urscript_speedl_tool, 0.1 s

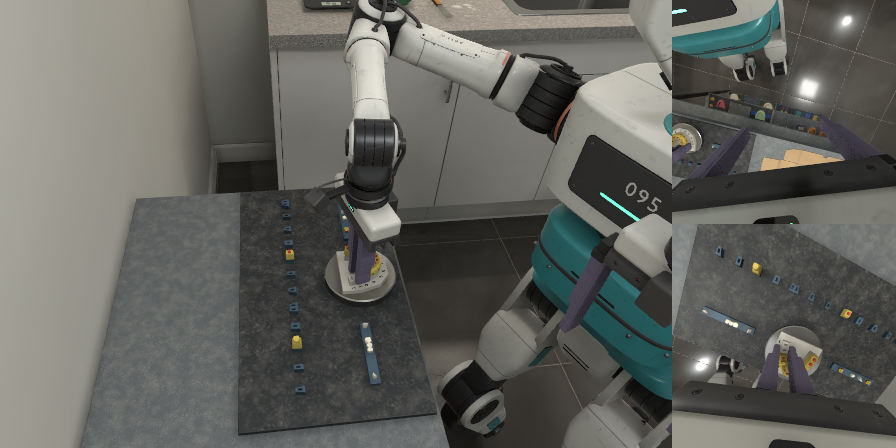R 57 660 567, -1 100 1, -39 -1 92, 15. L 320 490 293, 0 100 0, 51 0 -86, 128. Camera 1584, 2 70 72, 100 -3 0

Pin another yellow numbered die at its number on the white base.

speedl(in_tool([0.000, 0.000, -0.006, 0.00, 0.00, 0.00]), a=5) # right
rq_move(199) # right
speedl(in_tool([0.000, 0.000, 0.000, 0.00, 0.00, 0.00]), a=5) # left
rq_move(0) # left
